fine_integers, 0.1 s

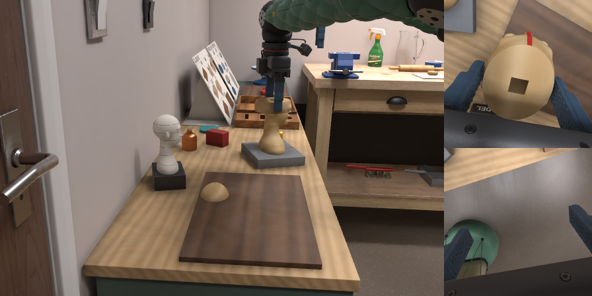R 676 -641 1095, 0 0 -100, 0 -100 0, 110. L 812 -170 977, 0 0 -100, -29 96 1, 74. Camera 785 936 1207, 13 -94 -30, -99 -15 1
67647,-64136,109500,-31406,3,34,11000,81151,-17044,97668,4577,-31049,-75,7436

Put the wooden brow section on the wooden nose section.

67618,-64129,109527,-31394,-8,36,11000,80533,-22483,99345,5604,-30913,-78,6467
